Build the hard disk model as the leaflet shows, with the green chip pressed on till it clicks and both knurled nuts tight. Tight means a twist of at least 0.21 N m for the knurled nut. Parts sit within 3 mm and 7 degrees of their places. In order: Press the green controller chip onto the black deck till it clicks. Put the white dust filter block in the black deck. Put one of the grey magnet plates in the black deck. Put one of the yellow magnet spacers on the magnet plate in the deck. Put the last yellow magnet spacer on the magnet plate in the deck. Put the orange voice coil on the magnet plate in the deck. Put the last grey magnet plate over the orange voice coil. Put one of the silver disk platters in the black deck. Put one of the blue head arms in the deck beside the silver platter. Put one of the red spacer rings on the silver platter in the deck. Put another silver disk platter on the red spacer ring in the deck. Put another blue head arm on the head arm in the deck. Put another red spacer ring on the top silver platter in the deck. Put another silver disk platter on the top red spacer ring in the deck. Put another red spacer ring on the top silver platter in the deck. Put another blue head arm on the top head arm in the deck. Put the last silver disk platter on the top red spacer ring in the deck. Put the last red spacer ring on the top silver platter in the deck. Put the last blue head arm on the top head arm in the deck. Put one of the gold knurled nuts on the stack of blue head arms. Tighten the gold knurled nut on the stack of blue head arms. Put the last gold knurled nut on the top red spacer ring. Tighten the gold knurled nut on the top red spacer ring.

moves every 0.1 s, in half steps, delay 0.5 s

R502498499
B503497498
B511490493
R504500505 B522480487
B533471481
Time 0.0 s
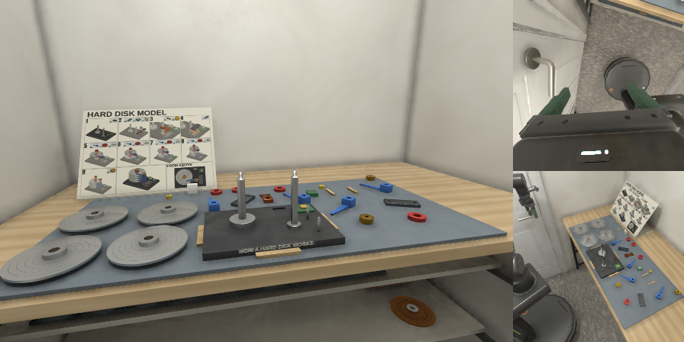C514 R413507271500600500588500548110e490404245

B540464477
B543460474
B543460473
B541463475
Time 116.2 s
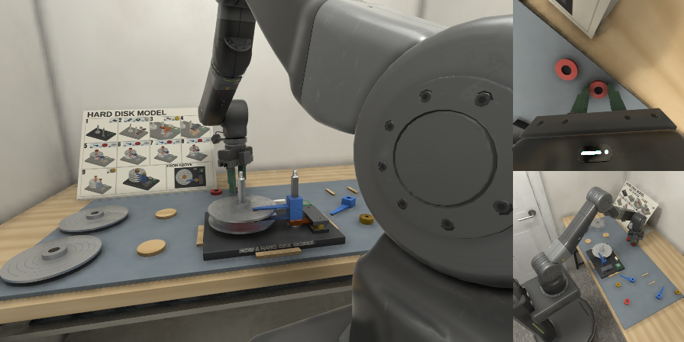C514 R486562442500600500557500582034e500445368

R512438395498484501500
R512440393498484501500
R513444390498484499500
R511450391498486499500
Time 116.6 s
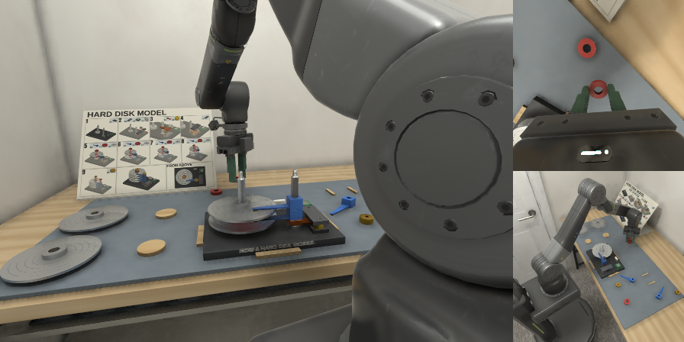C514 R487548427500600501552499585034e504428354

R511456397498488501500
R512468407500490500500
R511482420500494500500
R506496440
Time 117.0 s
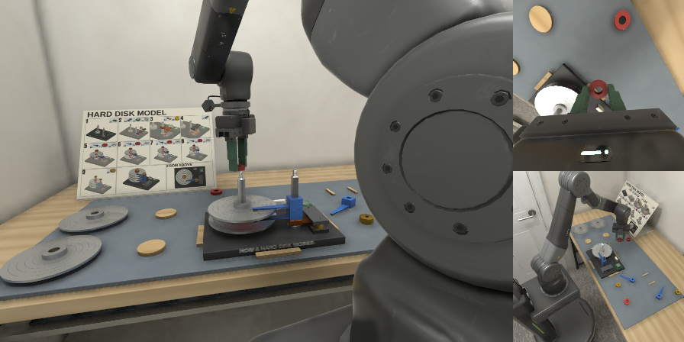C514 R490535404500600501542499591034e510413334

R504510462498498499500
R503514481
hold
hold
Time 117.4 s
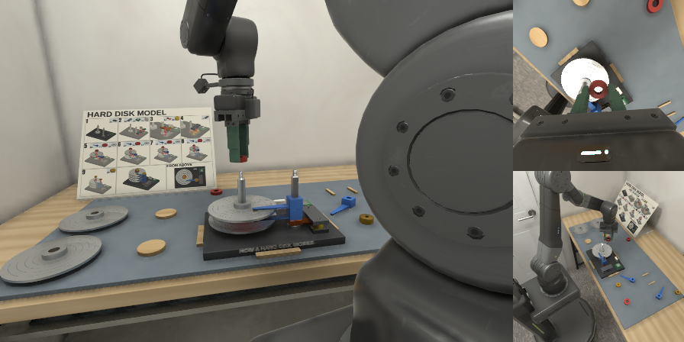C514 R493527383500600501534499594034e517405317

hold
R500514500501500502500
R500528500
R500530500
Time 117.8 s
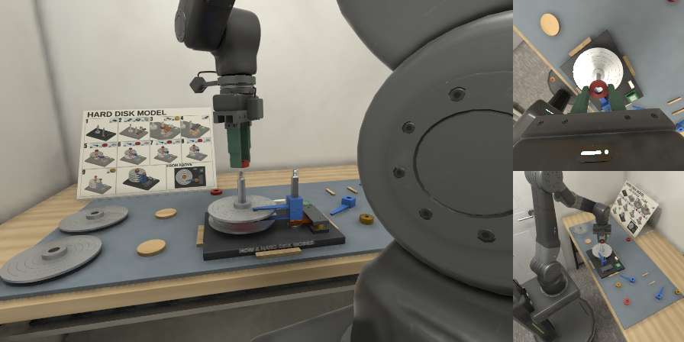C514 R494529376501600500533500594034e517404315

R502524499
R501526498
R501534498
R502544499
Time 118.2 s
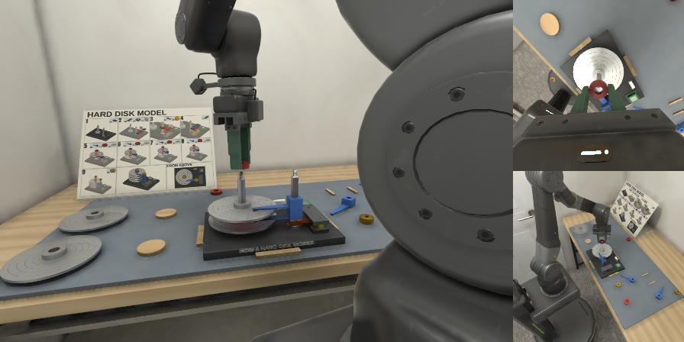C514 R494531376500600500533500594034e516405317

R502546499
R500538500
R501526498
R501512498
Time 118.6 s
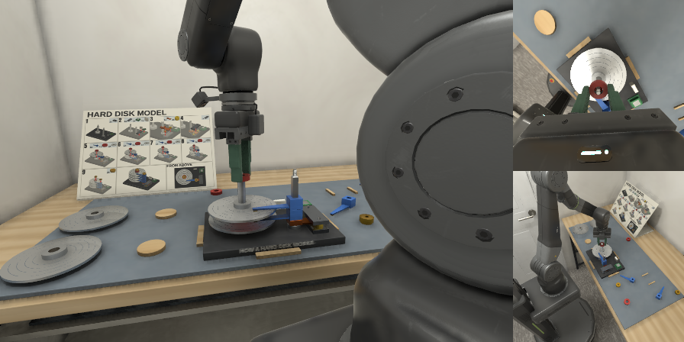C514 R494537376500600500533500594033e513407322

hold
hold
R502500499500500500515
hold
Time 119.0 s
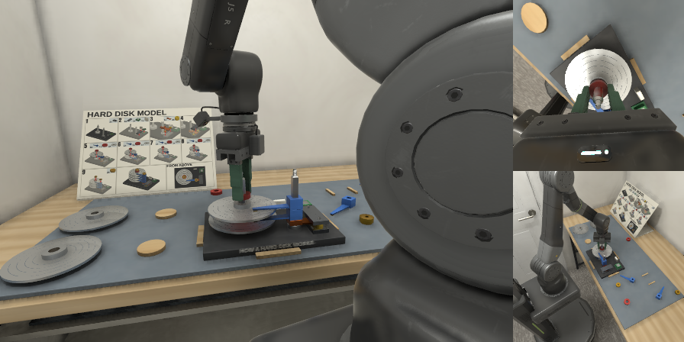C514 R494546376500600500533500594033e509411327

hold
hold
R499500498
hold
R498496499
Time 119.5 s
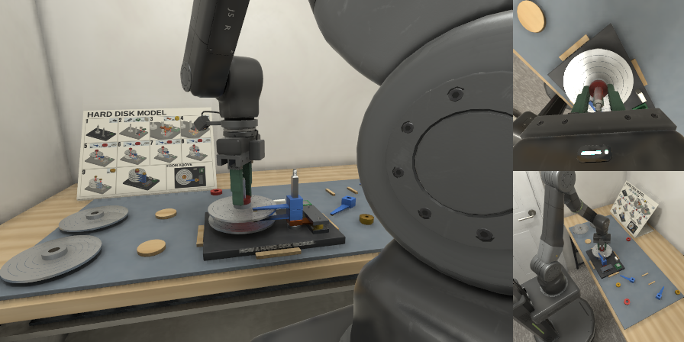C514 R494547376499600501533500594033e509411328

R489480505
R472464510
R436466518500494500500
R405478524500486500500
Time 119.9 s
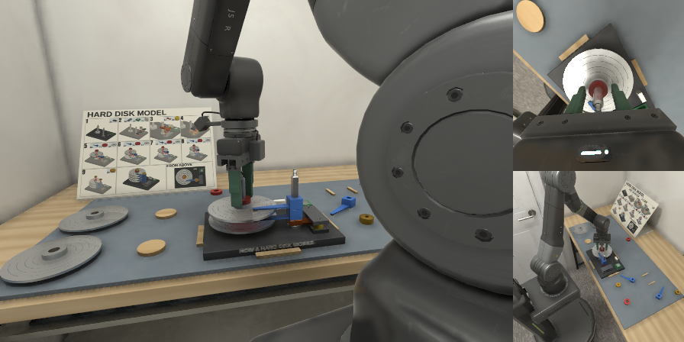C514 R494547376500600500533500594048e509411328

R385492520500480500500
R378500509500476500500
R379506496500476500500
R380512486500476500500
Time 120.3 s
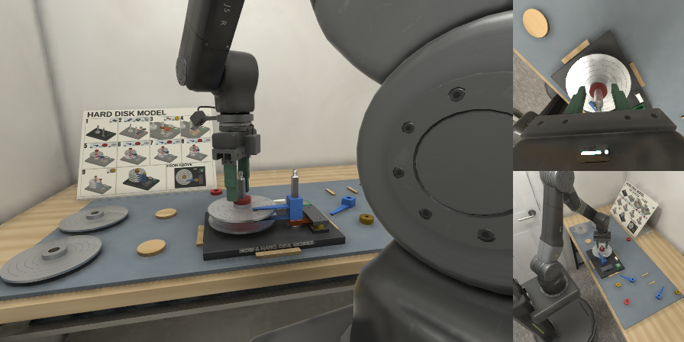C514 R489542378500600501533500594048e508410325

R382516473498474501500
R385518461499474502500
R390522450501474502500
R397524442501474502500
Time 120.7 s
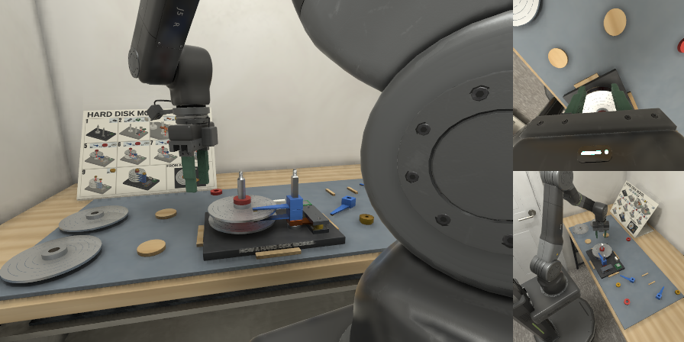C514 R464541381500600500518500598048e495416327

R409526434501478502500
R421526433500484500500
R437524437500490500500
R452522447499494502500
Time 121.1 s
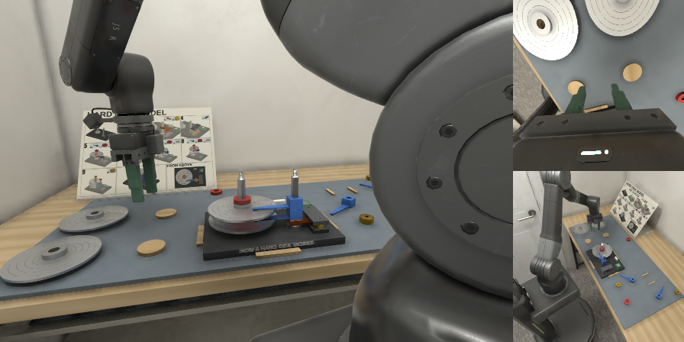C514 R438545374501600500499500600048e481422324

R472520460
R484516473
R494510485
R499502496500500500500
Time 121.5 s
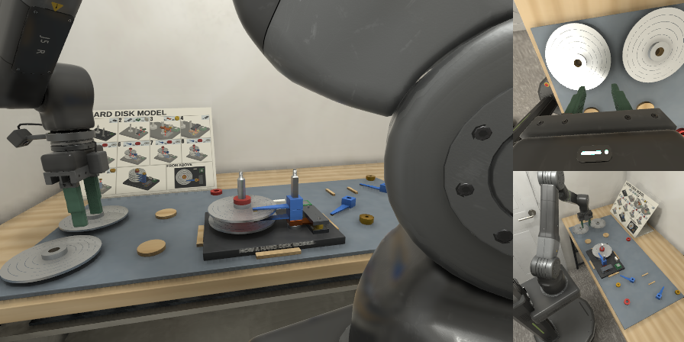C514 R419551360501600500484500599048e469428317

hold
hold
hold
hold
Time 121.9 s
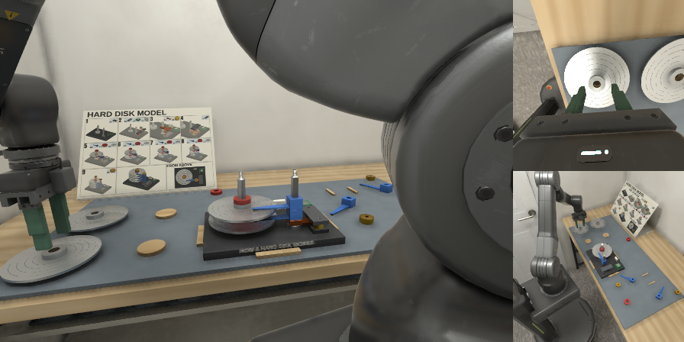C514 R413555352501600500482500598048e466431315

R504498499
hold
R504496499
hold
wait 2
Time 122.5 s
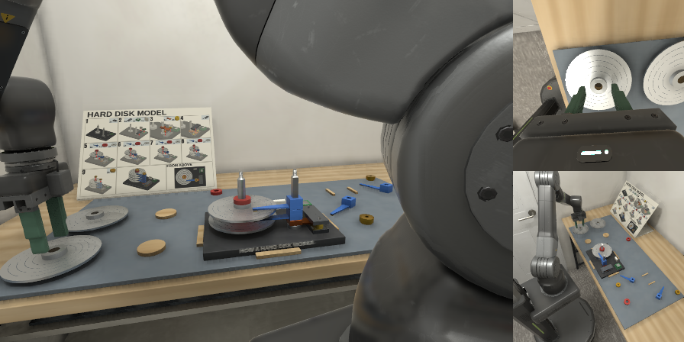C514 R413555352501600500482500598048e466431315

R501512498
R502524499501500502500
R502526499
R502518499
hold
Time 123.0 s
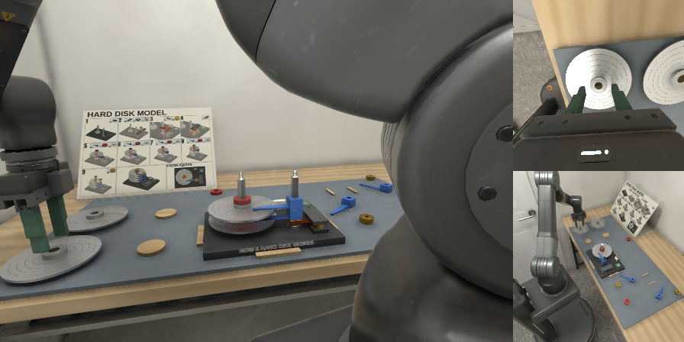C514 R413555352501600500482500598048e466430315

hold
hold
R502498499502500499476
hold
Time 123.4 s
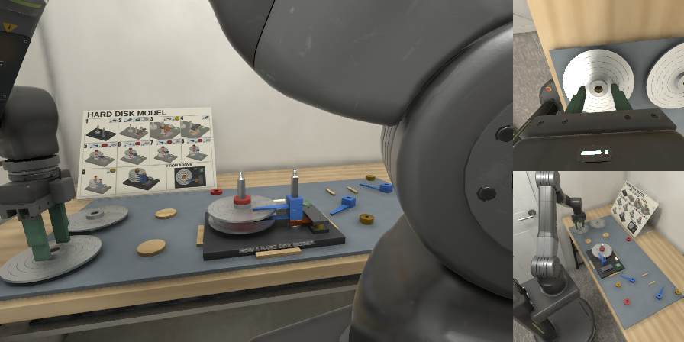C514 R413560352500600500482500598048e464433316

hold
hold
hold
hold
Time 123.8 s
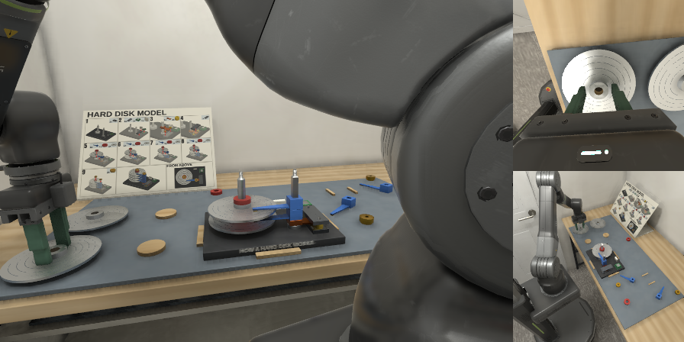C514 R413561352500600500483500598048e463433315

R506486498
R508460500
R527436507500502500500
R559424517500506500500
R587426523501514502500
R603432525500522500500
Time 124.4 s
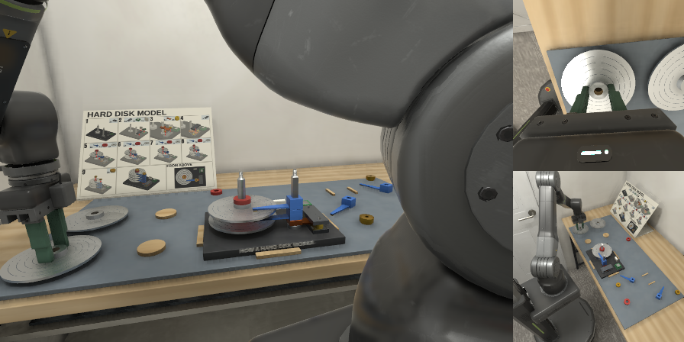C514 R413560352500600501482500598035e464433315

R609442528499524498500
R612448531499526498500
R615452532500526500500
R617456532500526500500
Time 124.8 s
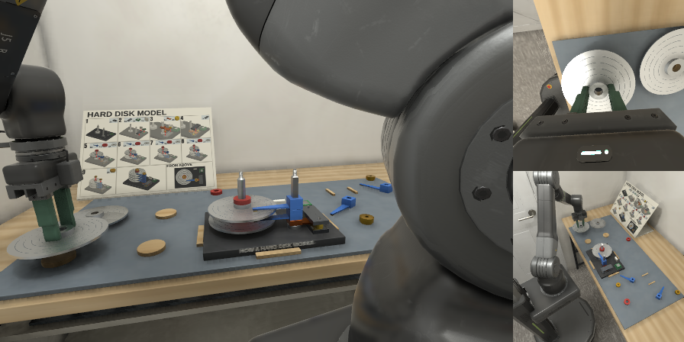C514 R421547355500600501486499599035e477422314

R619460531500526500500
R619464531499526498500
R619470531499524498500
R614476530501522498500
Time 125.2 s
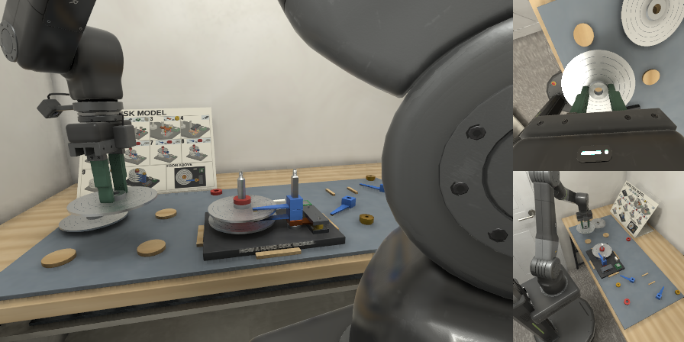C514 R445535362500600500504500600035e495411314

R601486528502516499500
R586496524500510500500
R563506518
R539516512
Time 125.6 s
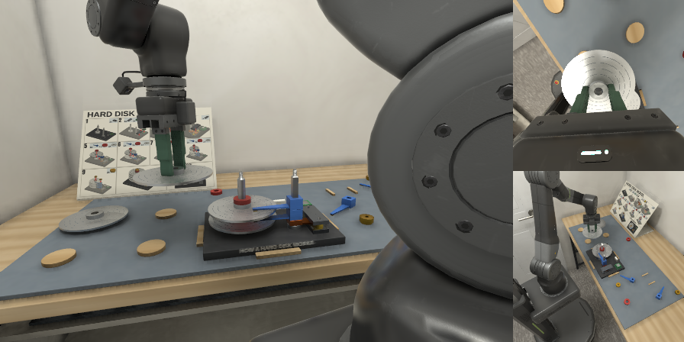C514 R470527369500600500523500597035e510405313

R520516505501500498500
hold
R502500499
hold
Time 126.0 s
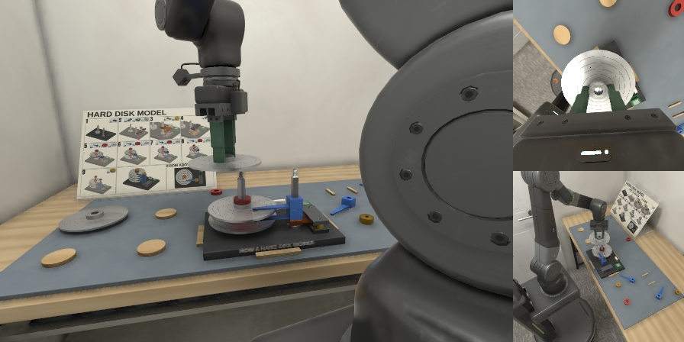C514 R490525375499600500533500594035e518404313

hold
hold
hold
R499500498
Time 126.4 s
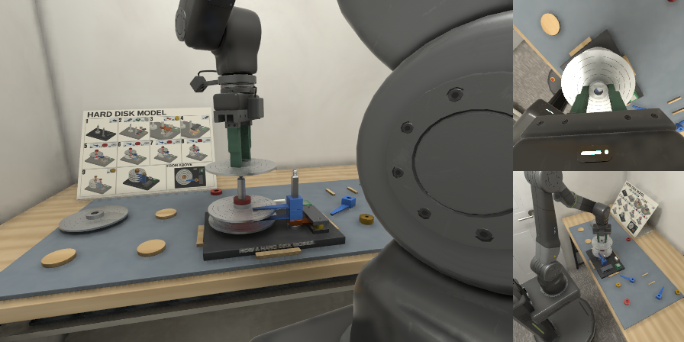C514 R494528376500600500533499594035e518404315

hold
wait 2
R499514498
R499528498499500502500
R499530498
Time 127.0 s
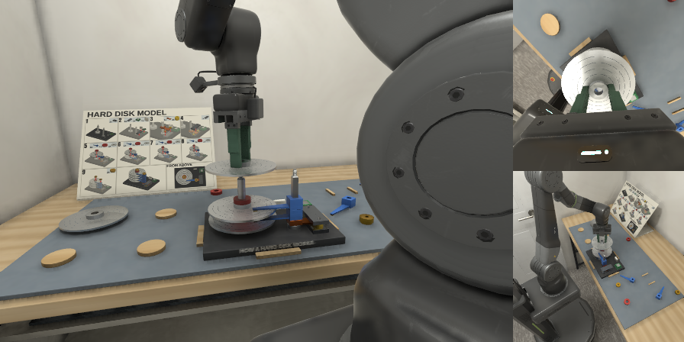C514 R494528376500600500533499594035e518404315

R500526500500500500500
R500534500
R501546498
R501544498
R502530499
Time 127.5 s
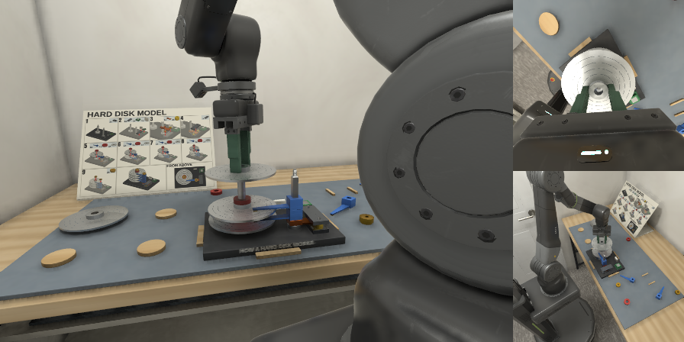C514 R494532376500600500533500594035e515406318

R501514498
hold
hold
hold
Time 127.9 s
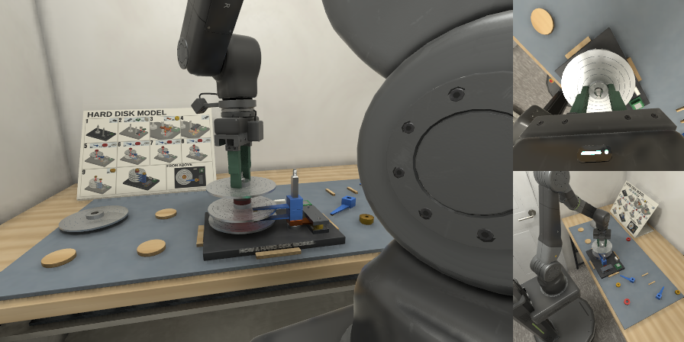C514 R494541376500600500533500594035e511409324

R501500498500500500514
R501500498500500500512
hold
hold
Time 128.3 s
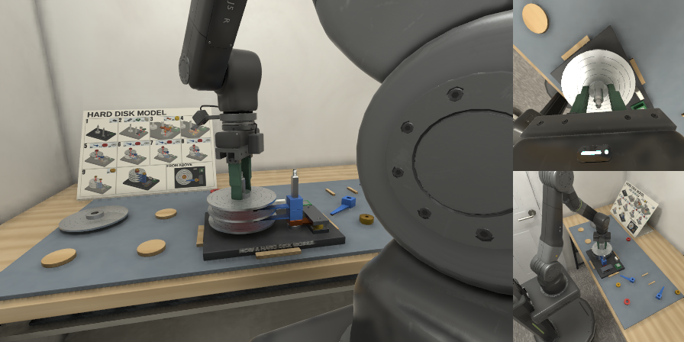C514 R494544376500600500533500594035e510410326

R500500500
hold
R498486501
R494466502
R475452513500502500500
